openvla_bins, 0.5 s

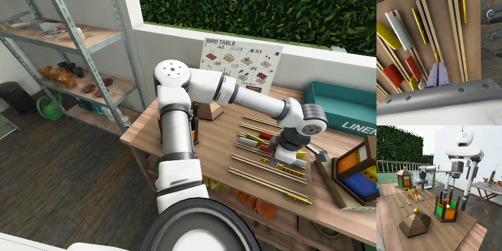R 309 132 551, 1 66 75, -46 67 -58, 2. Base. Camera 576, 0 -66 -75

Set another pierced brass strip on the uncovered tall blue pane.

88 64 92 129 169 175 1 128 128 128
